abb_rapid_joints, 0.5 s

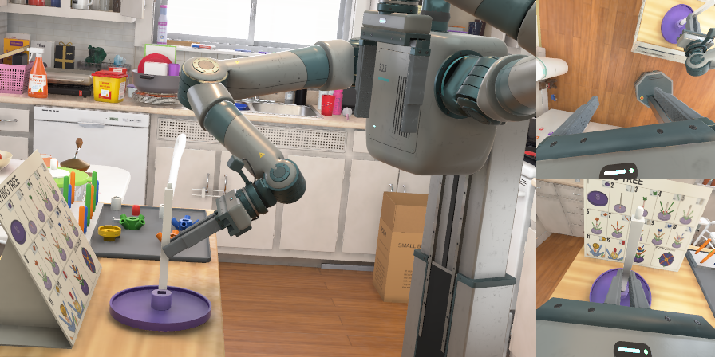R joints 84 -1 -117 104 35 -103 133, 627 32 1021, 78 -26 -57, -32 -95 0, 15. L joints 121 70 -86 125 119 -111 60, 402 381 1343, 0 0 -100, 0 -100 0, 128. Torso joints 863. Camera 1136 1488 1519, -43 -88 -22, -90 42 9
T_ROB_R: MoveAbsJ [83.8,-1.5,-117.1,103.5,34.9,-103.1,132.8], vmax, fine, tool0;
T_ROB_R: g_MoveTo 14.8;
T_ROB_L: MoveAbsJ [121.2,70.3,-85.8,124.7,119.0,-110.7,60.2], vmax, fine, tool0;
T_ROB_L: g_MoveTo 128.0;
Set_torso [862.6];

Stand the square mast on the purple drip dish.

T_ROB_R: MoveAbsJ [83.1,-1.4,-117.6,102.7,34.2,-102.4,132.8], vmax, fine, tool0;
T_ROB_R: g_MoveTo 0.2;
